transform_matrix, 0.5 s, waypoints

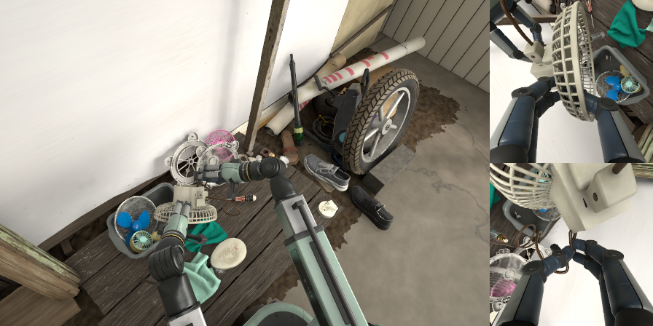R 671 -222 491, 69 51 -52, 29 47 84, 0, tips 0 -5 145, 12 9 147, -12 8 146. L 612 -91 510, 59 -51 -62, -24 62 -74, 0, tips 0 -4 139, 12 -21 148, -12 -14 145. Camera 250 83 1340, 36 -43 -82, -68 -72 8
right matrix: -0.666 0.289 0.687 0.671 0.725 0.467 0.506 -0.222 -0.175 0.836 -0.521 0.491; gripper: 0.000; thumb: 0.000 -0.005 0.145; index: 0.012 0.009 0.147; middle: -0.012 0.008 0.146
left matrix: -0.772 -0.245 0.587 0.612 -0.589 0.623 -0.515 -0.091 -0.240 -0.743 -0.625 0.510; gripper: 0.000; thumb: 0.000 -0.004 0.139; index: 0.012 -0.021 0.148; middle: -0.012 -0.014 0.145

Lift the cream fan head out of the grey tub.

right matrix: -0.653 0.293 0.698 0.685 0.736 0.464 0.494 -0.222 -0.179 0.836 -0.519 0.482; thumb: 0.000 0.028 0.120; index: 0.012 -0.019 0.130; middle: -0.012 -0.019 0.131
left matrix: -0.777 -0.250 0.578 0.608 -0.580 0.641 -0.503 -0.083 -0.245 -0.726 -0.643 0.510; thumb: 0.000 -0.024 0.123; index: 0.012 0.014 0.132; middle: -0.012 0.009 0.133
